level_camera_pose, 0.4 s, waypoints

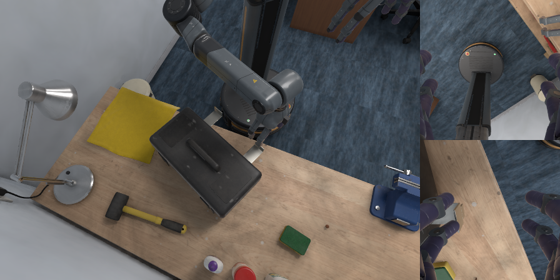R 178 817 392, -2 100 -2, 72 3 69, 94, tips 22 -57 176, 22 57 176, -22 57 176, -22 -56 176. L 405 480 553, 0 100 0, -93 0 -36, 151, tips 22 88 176, 22 -88 176, -22 -88 176, -22 88 176. Camera 968, -4 92 40, 100 4 0
R545704348498600498572503569094t500500500i500500500m500500500r500500500 L601620388500600500407500464151t500500500i500500500m500500500r500500500

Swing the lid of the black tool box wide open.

R536697350479596480569529566094r500499500
